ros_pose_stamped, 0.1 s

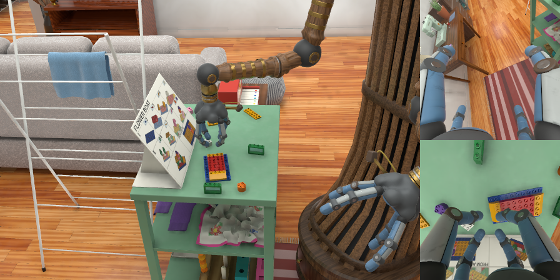R 593 -285 843, 0 0 -100, 98 20 0, 46, tips 0 -35 179, 31 0 179, 0 31 179, -31 0 179. L 589 492 1042, 71 -27 -65, -29 -95 8, 195, tips 0 110 179, 110 0 179, 0 -110 179, -110 0 179. Base. Camera 1195 1073 1869, -33 -75 -57, -90 44 -7
right_pose: {position: {x: 0.5932, y: -0.2851, z: 0.8429}, orientation: {x: -0.632, y: -0.775, z: -0.002, w: 0.001}}
right_gripper: {position: 0.0461}
right_thumb: {thumb_x: 0.0000, thumb_y: -0.0348, thumb_z: 0.1790}
right_index: {index_x: 0.0310, index_y: 0.0000, index_z: 0.1789}
right_middle: {middle_x: -0.0004, middle_y: 0.0309, middle_z: 0.1790}
right_ring: {ring_x: -0.0309, ring_y: 0.0002, ring_z: 0.1791}
left_pose: {position: {x: 0.5891, y: 0.4917, z: 1.0419}, orientation: {x: 0.901, y: -0.117, z: 0.406, w: 0.095}}
left_gripper: {position: 0.1954}
left_thumb: {thumb_x: 0.0000, thumb_y: 0.1097, thumb_z: 0.1788}
left_index: {index_x: 0.1098, index_y: 0.0000, index_z: 0.1788}
left_middle: {middle_x: 0.0000, middle_y: -0.1098, middle_z: 0.1788}
left_ring: {ring_x: -0.1098, ring_y: 0.0000, ring_z: 0.1788}
base: {forward: 0.0000, left: 0.0000, turn_left: 0.000}

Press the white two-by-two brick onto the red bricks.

right_pose: {position: {x: 0.5863, y: -0.3117, z: 0.8414}, orientation: {x: -0.632, y: -0.775, z: -0.002, w: 0.001}}
right_gripper: {position: 0.0424}
right_thumb: {thumb_x: 0.0000, thumb_y: -0.0328, thumb_z: 0.1790}
right_index: {index_x: 0.0300, index_y: 0.0000, index_z: 0.1789}
right_middle: {middle_x: -0.0004, middle_y: 0.0299, middle_z: 0.1790}
right_ring: {ring_x: -0.0299, ring_y: 0.0003, ring_z: 0.1791}
left_pose: {position: {x: 0.5891, y: 0.4915, z: 1.0419}, orientation: {x: 0.901, y: -0.117, z: 0.406, w: 0.095}}
base: {forward: 0.0001, left: 0.0000, turn_left: 0.000}
